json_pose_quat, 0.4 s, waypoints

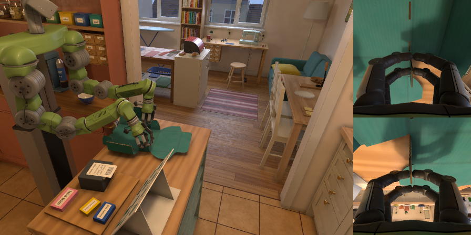R 594 -72 57, 51 -1 -86, 3 100 0, 1, tips 18 -9 131, 18 7 131, -18 7 131, -18 -7 131. L 522 155 56, -5 7 -100, 2 100 7, 0, tips 18 9 131, 18 -7 131, -18 -8 132, -18 8 132. Base. Camera 883 -1007 808, -13 85 -51, 98 17 3
{"right": {"position": [0.594, -0.072, 0.057], "rotation": [0.267, 0.013, 0.964, -0.003], "gripper": 0.001, "thumb": [0.018, -0.009, 0.131], "index": [0.018, 0.007, 0.131], "middle": [-0.018, 0.007, 0.131], "ring": [-0.018, -0.007, 0.131]}, "left": {"position": [0.522, 0.155, 0.056], "rotation": [0.026, -0.011, -0.999, -0.035], "gripper": 0.000, "thumb": [0.018, 0.009, 0.131], "index": [0.018, -0.007, 0.131], "middle": [-0.018, -0.008, 0.132], "ring": [-0.018, 0.008, 0.132]}, "base": [0.000, 0.000, 0.000]}

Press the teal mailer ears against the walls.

{"right": {"position": [0.648, -0.070, 0.056], "rotation": [0.266, -0.002, 0.964, 0.001], "gripper": 0.000, "thumb": [0.018, 0.007, 0.118], "index": [0.018, -0.018, 0.110], "middle": [-0.018, -0.018, 0.110], "ring": [-0.018, 0.019, 0.110]}, "left": {"position": [0.569, 0.155, 0.055], "rotation": [0.029, 0.005, -0.999, -0.035], "thumb": [0.018, 0.007, 0.129], "index": [0.018, -0.003, 0.128], "middle": [-0.018, -0.002, 0.128], "ring": [-0.018, 0.003, 0.128]}}
